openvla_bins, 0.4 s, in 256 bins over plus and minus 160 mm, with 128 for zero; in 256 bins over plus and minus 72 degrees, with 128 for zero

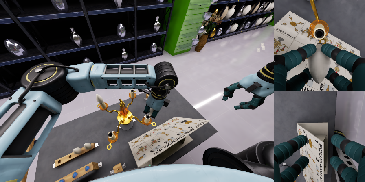R 422 42 399, 0 64 77, 44 69 -58, 33, tips 18 -25 131, 19 24 131, -19 24 131, -19 -24 131. L 78 96 449, -2 63 77, 56 -63 53, 6, tips 19 10 130, 19 -12 130, -19 -11 130, -19 10 130. Base. Head -10 50. Camera 734, 0 -64 -77

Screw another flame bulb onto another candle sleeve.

128 128 128 128 128 128 76 128 128 128 128 128 128 128 128 128 128 128 128 118 131 141 127 128 128 0 128 128 128 128 128 128 128 128 128 128 128 128 128 128 128 128 128
